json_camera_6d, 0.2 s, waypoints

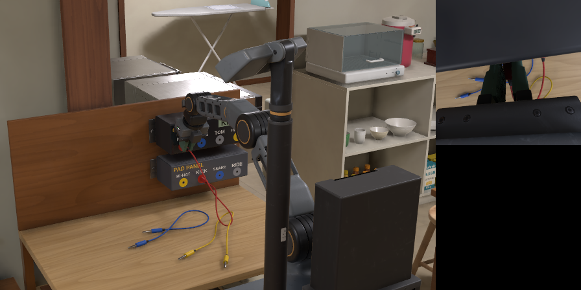R -104 -1 2262, -25 69 68, 87 -15 46, 12. Base. Camera 987, 0 -95 -33
{"arm": {"position": [-0.104, -0.001, 2.262], "rotation": [-0.420, -0.712, 0.563, 0.874, -0.148, 0.464], "gripper": 0.012}, "base": [0.000, 0.000, 0.000]}

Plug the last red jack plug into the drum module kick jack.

{"arm": {"position": [-0.104, 0.000, 2.261], "rotation": [-0.420, -0.712, 0.563, 0.873, -0.148, 0.465], "gripper": 0.034}, "base": [0.000, 0.000, 0.000]}
